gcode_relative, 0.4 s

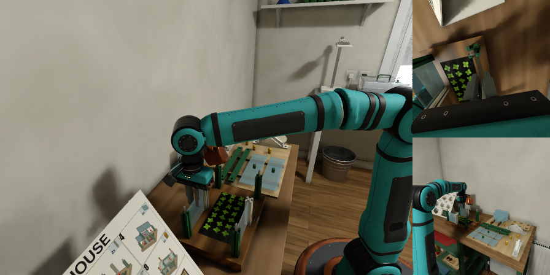R 651 218 123, 0 0 -100, 100 -10 0, 15. Camera 423 697 620, 31 -83 -47, -94 -33 -4

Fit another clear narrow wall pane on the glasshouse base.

G91 G1 X12.0 Y-41.7 Z33.3 A-0.1 B0.0 C0.0 S14.7
